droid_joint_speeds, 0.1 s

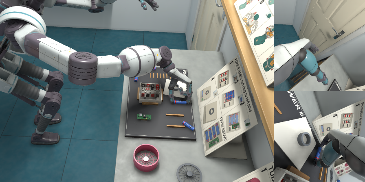R joints -39 129 62 88 46 -73 46, 892 -486 37, -8 -61 -79, 99 -13 0, 38, tips 21 17 153, 21 97 155, 8 54 89. L joints 92 32 -34 123 34 -98 132, 797 83 250, 55 -70 -46, -59 -72 37, 119, tips 21 14 152, 30 -130 154, 6 -130 154. Torso joints 277. Base. Camera 521 -1450 1131, 10 69 -72, 99 -10 4

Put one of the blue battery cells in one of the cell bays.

[0.09, -0.13, 0.16, 0.16, 0.02, -0.08, -0.23, 0.80, 0.000, 0.000, 0.000, 0.000, 0.000, 0.000, 0.000, 0.000, 0.000, 0.01, 0.00, 0.00, 0.00, 0.00, -0.01, 0.00, 0.00, 0.000, 0.000, 0.000, 0.000, 0.000, 0.000, 0.000, 0.000, 0.000, -0.003, 0.000, 0.000, 0.00]
